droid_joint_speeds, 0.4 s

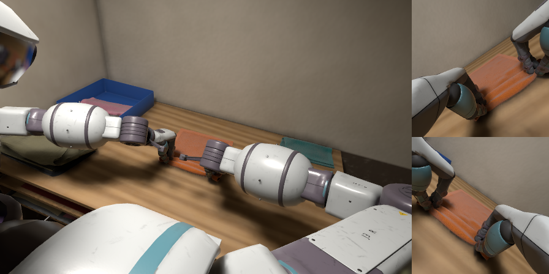R joints 96 45 -101 117 27 -62 84, 681 -71 31, 14 6 -99, 98 16 15, 0, tips 21 46 154, 30 65 156, 5 63 153. L joints 78 49 -81 118 24 -69 74, 683 112 32, 15 -4 -99, -99 8 -15, 0, tips 22 -43 155, 31 -63 155, 5 -63 154. Torso joints 517. Base. Camera 19 -249 683, 77 24 -58, 36 -93 9

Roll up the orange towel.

[0.07, -0.02, 0.01, -0.06, 0.25, 0.01, -0.12, 1.00, 0.000, 0.000, 0.000, 0.000, 0.000, 0.000, 0.000, 0.000, 0.000, 0.07, -0.03, 0.02, -0.05, 0.21, -0.04, -0.09, 1.00, 0.000, 0.000, 0.000, 0.000, 0.000, 0.000, 0.000, 0.000, 0.000, 0.000, 0.000, 0.000, 0.000]
